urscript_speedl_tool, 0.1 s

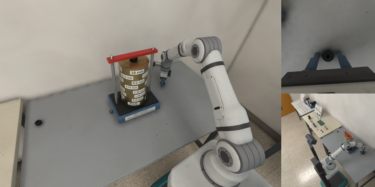R 189 715 840, 0 100 0, 26 0 97, 52. Base. Camera 1489, 2 70 71, 100 -3 0

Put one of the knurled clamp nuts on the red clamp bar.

speedl(in_tool([0.000, 0.000, 0.000, 0.00, 0.00, 0.00]), a=5)
rq_move(221)
set_base([0.000, 0.000, 0.00])
